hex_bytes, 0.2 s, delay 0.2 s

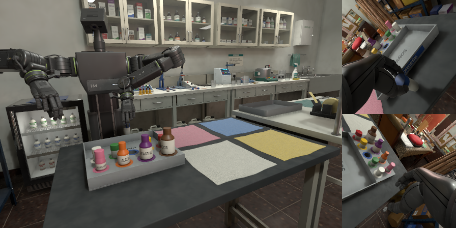R -389 137 606, 1 100 0, 77 0 -64, 41, tips 12 12 105, 20 66 105, 5 66 105, -9 34 56, -18 33 50. L -222 253 871, 0 100 1, -21 -1 98, 23, tips 13 -20 105, 20 -57 105, 5 -57 105, -8 -34 50, -18 -33 46. Base. Camera 327, -1 23 97, 100 4 0

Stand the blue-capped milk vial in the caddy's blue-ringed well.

8008008008008008007F28008008008008008008008008008008008008008008007FA8027BA800800800E3F8008008008008008008008008007FA7FA7F37FC7F37F1800800800
